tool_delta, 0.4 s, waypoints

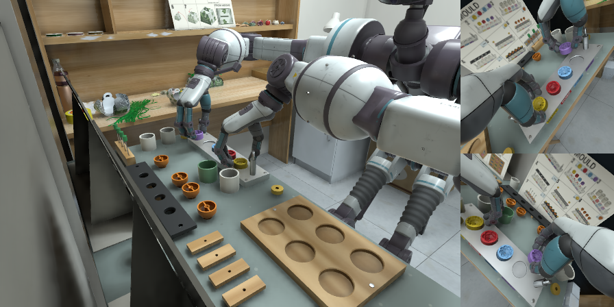R -112 341 842, 2 100 -2, -65 0 -76, 32, tips 22 32 153, 33 84 154, 9 84 154. L 21 366 701, 0 100 3, 99 -1 12, 42, tips 22 -25 153, 34 -88 155, 9 -88 154. Camera 408, -1 45 89, 100 2 0

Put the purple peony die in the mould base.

R519467513502503494485t501509498i499495499m500495499 L487484464501499485524t500511500i500487500m500486500
